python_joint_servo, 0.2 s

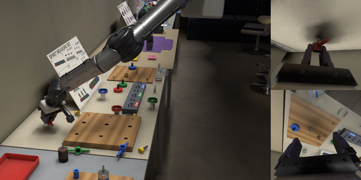R joints 0 70 -36 124 52 -74 10, 297 -380 188, 0 0 -100, -58 81 0, 94. L joints 45 36 -75 40 103 -31 -50, 610 390 49, 42 -28 -87, 55 84 0, 25. Torso joints 605. Base. Camera 56 1659 701, 13 -92 -36, -99 -15 2
right.servo_j([-0.005, 1.229, -0.631, 2.158, 0.909, -1.289, 0.178])
right.gripper.move(0.094)
left.servo_j([0.789, 0.623, -1.303, 0.702, 1.800, -0.549, -0.873])
left.gripper.move(0.025)
torso.move(0.605)
base.move(0.000, 0.000, 0.000)

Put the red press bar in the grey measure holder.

right.servo_j([-0.006, 1.231, -0.631, 2.157, 0.910, -1.287, 0.177])
left.servo_j([0.829, 0.764, -1.455, 1.017, 1.675, -0.482, -0.624])
left.gripper.move(0.000)
